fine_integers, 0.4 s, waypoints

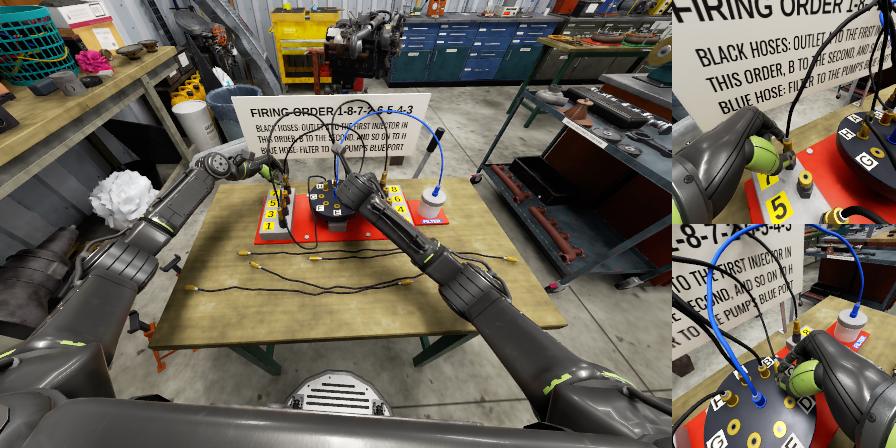R 630 -17 119, 52 39 -76, 59 -81 -1, 0, tips 15 39 123, 16 54 125, 7 44 68, -10 41 61, -21 41 55. L 679 209 105, 11 -57 -81, -98 8 -19, 2, tips 17 -36 124, 16 -60 125, 7 -45 62, -10 -43 56, -22 -42 51. Base. Head 3 49. Camera 99 5 571, 65 4 -76, 6 -100 0
63016,-1658,11876,-26181,-8512,-9662,0,1537,3918,12347,1638,5424,12452,674,4386,6815,-989,4101,6056,-2110,4051,5480,67879,20861,10460,17891,-20650,7646,202,1675,-3561,12382,1572,-5979,12535,680,-4548,6206,-977,-4344,5561,-2206,-4169,5087,0,0,0,559,8608

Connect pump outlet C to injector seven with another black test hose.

63031,-1648,11863,-26190,-8508,-9651,40,1532,3948,12421,1634,5429,12513,577,4392,7070,-945,4084,6303,-2085,3955,5687,67869,20861,10057,17906,-20653,7591,0,1236,-4057,12251,1745,-4948,12215,676,-4554,6204,-985,-4362,5530,-2176,-4168,5091,0,-2,1,530,8608
